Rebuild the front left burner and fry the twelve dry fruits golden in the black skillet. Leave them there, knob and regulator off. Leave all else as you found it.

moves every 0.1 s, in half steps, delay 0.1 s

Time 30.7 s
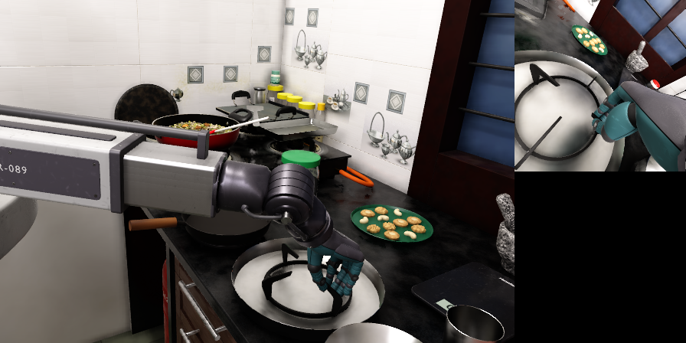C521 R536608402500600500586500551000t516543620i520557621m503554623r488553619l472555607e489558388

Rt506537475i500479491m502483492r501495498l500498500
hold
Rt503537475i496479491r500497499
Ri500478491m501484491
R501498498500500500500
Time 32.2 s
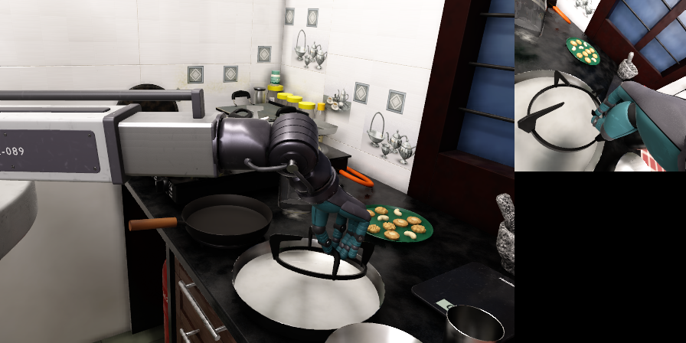C521 R536589402500600500586500551000t519545620i521559622m502551622r488548617l472553607e489542388

hold
Rt498533477m504487493
R502498501
R498492509502500501500
R491484519503502503500t497533478m504486492
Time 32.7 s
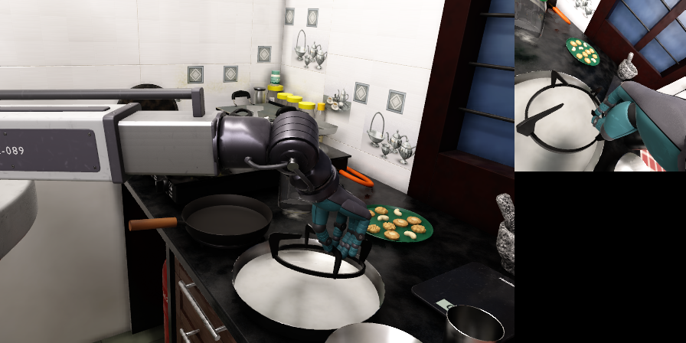C521 R536589403500600500586500551000t519545620i521559622m502551622r488548617l472553607e489541389

R482472535505504504500
R476462551506504505500
R466452569508504507500
R457444582508506509500t496533478
R451440592508508509500
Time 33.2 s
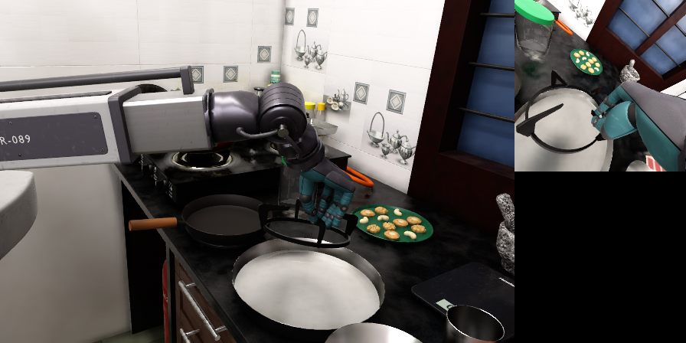C521 R528578418495600504588502548000t518545620i521559622m503552622r488548617l472553607e483533400

R448440595508510509500
R447440597509510508500
R444440597508508507500t495533478m503485491
R440442596505508507500
R438442595503508505500
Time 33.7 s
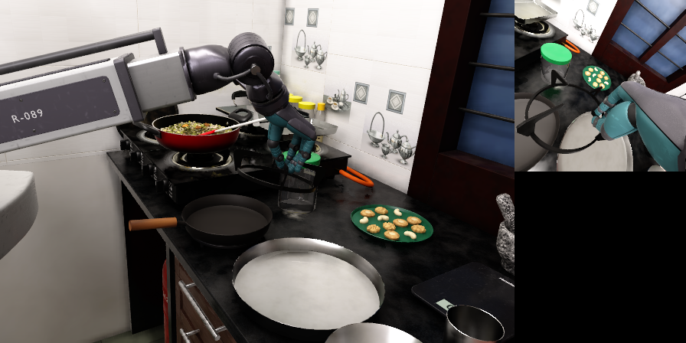C521 R512563444489599510591506540000t518544620i521559622m503552622r488548617l472553607e470520421

R437442593503508503500
R435442592503506500500t494533478
R434444591500506497500
R431444591500506494500
R429446590501508493500
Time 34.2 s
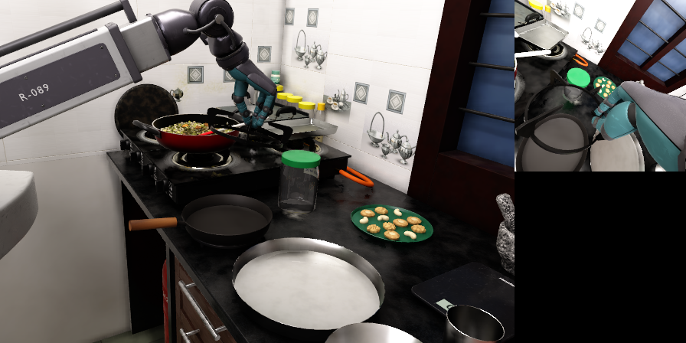C521 R494548469492599510594504534000t518544621i521559622m503552622r488548617l472553607e453509442

R431448591502508491500
R431454594502508489500
R434458596503506487500
R439466600506506487500
R443474604509506487500
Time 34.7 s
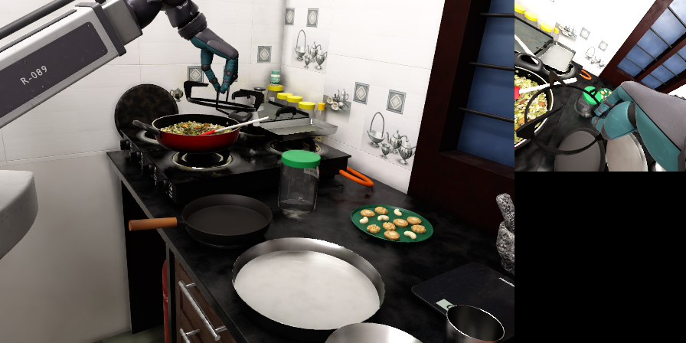C521 R476537495504599511596493527000t517544621i521559622m503552622r488549617l472553607e433502463

R445484608511504488500m502484491r501498499
R448492611512502489500
R451500614512500492500
R452508615512498492500
R452520612511498494500m500485491
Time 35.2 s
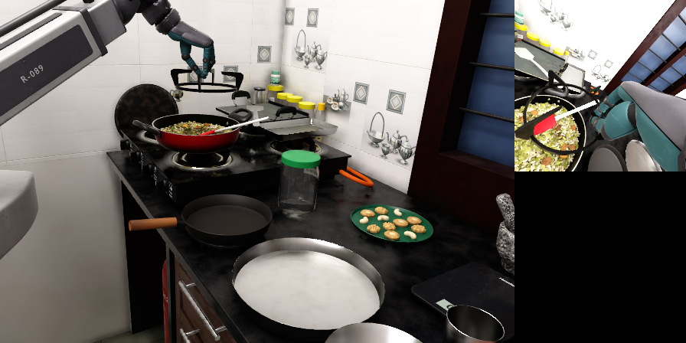C521 R462536526514597519595482524000t518544621i521558622m505552623r489549617l472553607e418504486

R452526612512496495500
R452534609513494498500
R450540605511494499500
R448546601510494498500
R447550600511494499500
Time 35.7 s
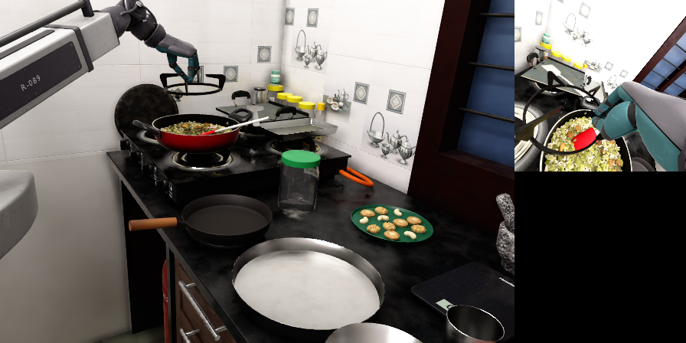C521 R448545555516595528594477526000t518544621i521558622m506553623r489549617l472553607e407513508

R445558596510494501500
R446564591509492502500
R450568578507492504500
R456570565507494504500
R468566546506496502500
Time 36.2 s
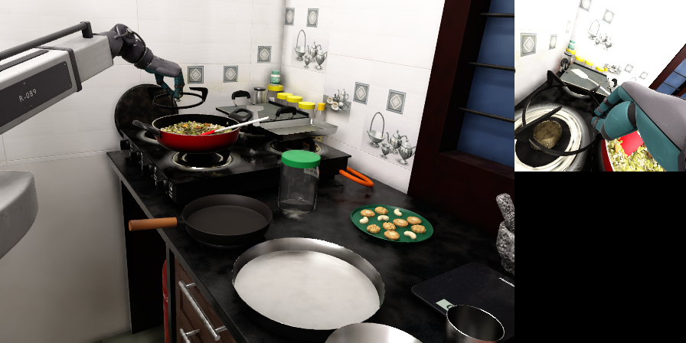C521 R433562579513593535593476529000t518544621i521558622m506553623r489549617l472553607e397528526

R478556531504496501500
R488542514
R496528505
R501514498
hold
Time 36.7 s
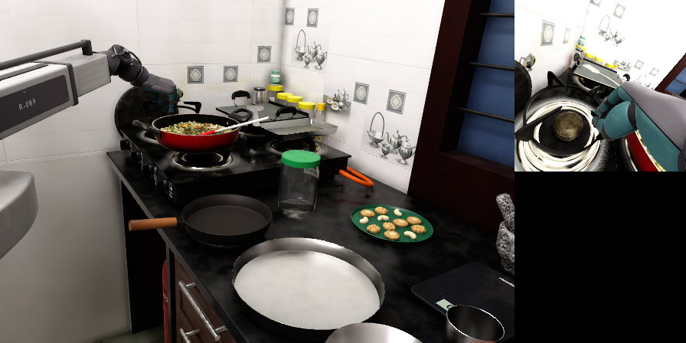C521 R430573584512592536592476531000t518544621i521558622m506553623r489549617l472553607e394538529

R503496497502500501500
hold
R503498497
R504504498499500502500
R504512498496500502500
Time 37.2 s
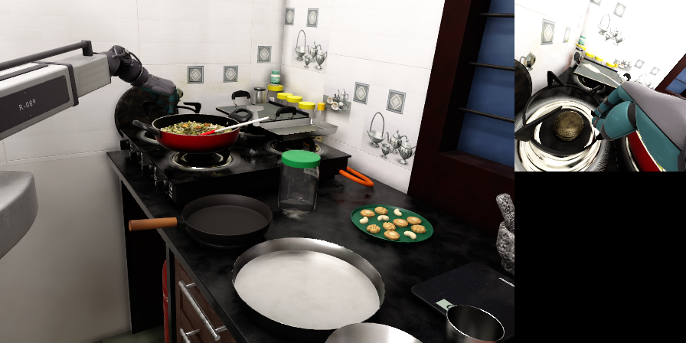C521 R430574584511593536592477531000t518544621i521558622m506553623r489549617l472553607e395538529

R507524498490500502500
R507536498486500504500
R506542500489500504500
R503540500495500503500
R504532498
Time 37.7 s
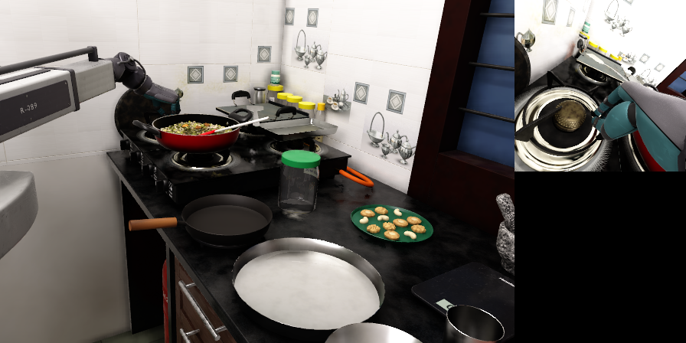C521 R431583584509596527593482533000t518544621i521558622m506553623r489549617l472553607e396543533

R503526497
R503516497
R501508498
R501502498
hold
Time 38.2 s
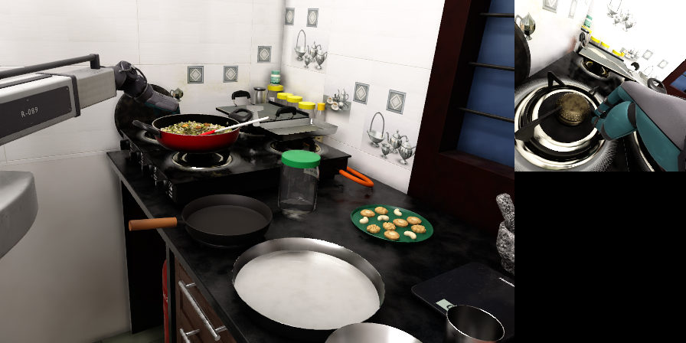C521 R431588584509596527593482533000t518544621i521558622m506553623r489549617l472553607e396547533

hold
R501500498500500500500t499525486i499481493m499488494
Rt497509496i500494498m500496498r500499500
Rt499500500i499500500m501501500r500501500
Rt499499500i498500500l500501500
R503500497i499500500m501501500r500501500l500502500
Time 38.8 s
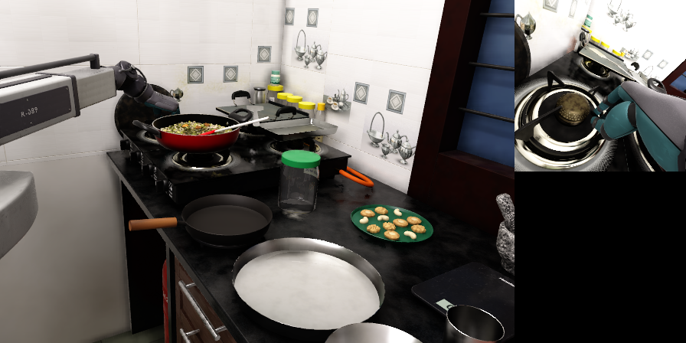C521 R431588584509596526593482533000t519543621i522561622m505554623r489549617l472553607e396547533

Rt499499500i499500500m501501500r500501500
Rt498498500i500503500m501503500r500503500l500504501
Rt498491500i500511501m501510500r500510501l500507501
Rt497486500i500512500m500510500r500510501l500509501
Rt498490501i500507500m499507500r499510501l501507500
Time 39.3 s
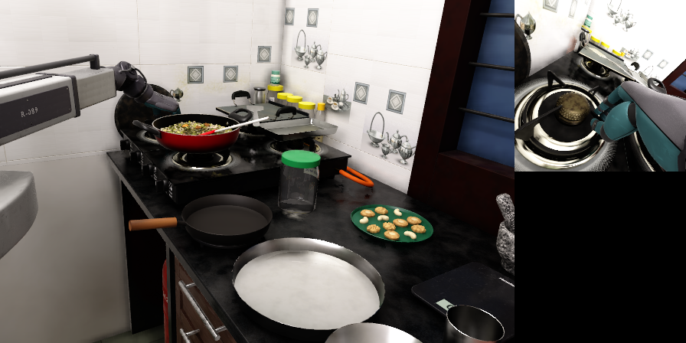C521 R431588584509596527593482533013t517536621i522568623m506561623r488556618l472560608e396547533

Rr499508501l501505500
Ri500499500m499501500l500505500
Ri500498500l499504500
Ri500498500l499504500
Ri500498500
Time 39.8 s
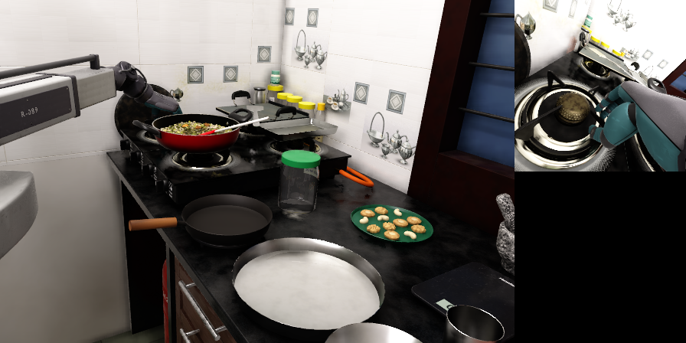C521 R431588584509596527593482533025t516529622i521570623m505566623r488566619l472569608e396547533

Ri500497500
Rl500501500
Ri500497500
hold
hold
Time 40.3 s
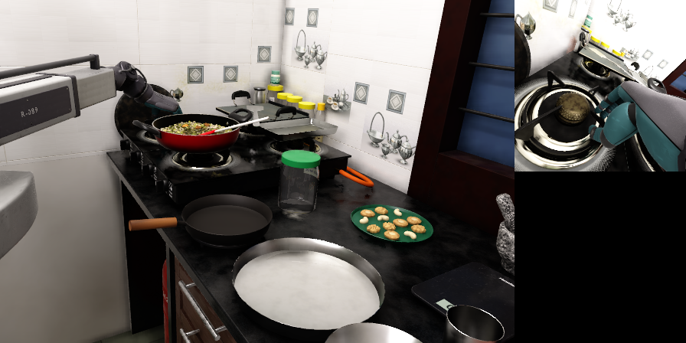C521 R431588584509596527593482533023t516529622i521566623m504566623r488566619l472571608e396547533

R503498497
hold
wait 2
R501486498
R503472497
R507454492
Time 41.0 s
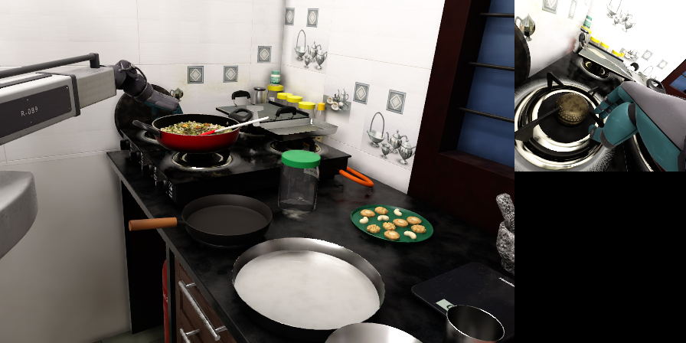C521 R431584583509596527593482533023t516529622i521566623m504566623r488566619l472571608e396545533

R512438486498498499500
R521424473495498496500
R531416461494498495500
R544420443491498495500
R556430427490500496500
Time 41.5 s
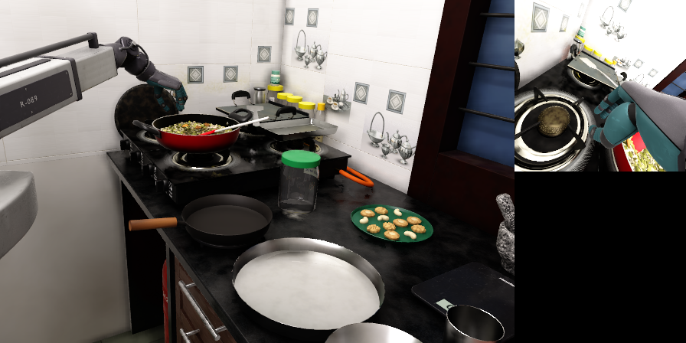C521 R437566575512597522592481535023t516529622i521566623m504566623r488566619l472571608e401529527

R565448416489500498500
R574464410486502498500
R577478406484502500500
R580488403485504502500
R580498403486504504500
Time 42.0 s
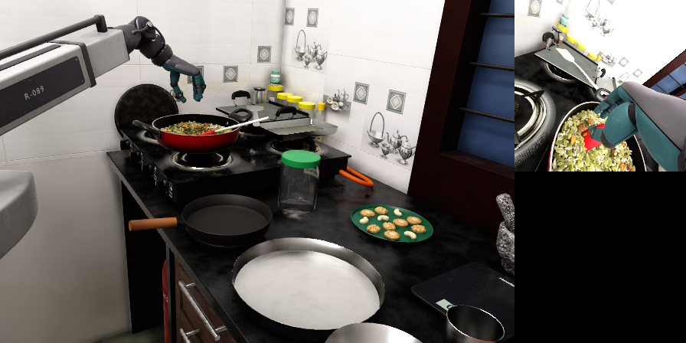C521 R456558551512599510592485536023t516529622i521566623m504566623r488566619l472571608e416520510

R580504403488504505500
R579508401486504507500
R580512400485506508500
R580518403488504508500
R579522401489504509500
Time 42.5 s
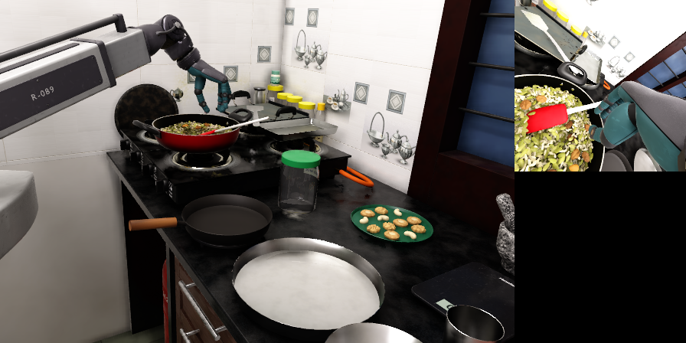C521 R479561523505600498594496534023t516529622i521566623m504566623r488566619l472571608e435519494

R579524401491504511500
R579526404492502509500
R580528405495502509500
R580530405495502509500
R580532405496500507500
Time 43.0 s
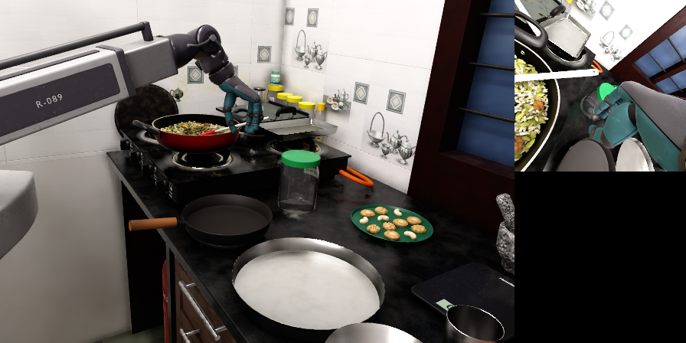C521 R497568500497600492595506532023t516529622i521566623m504566623r488566619l472571608e455523476

R583532405498500506500
R585532409500500506500
R586534411502498504500
R586534414
R586534414503500500500
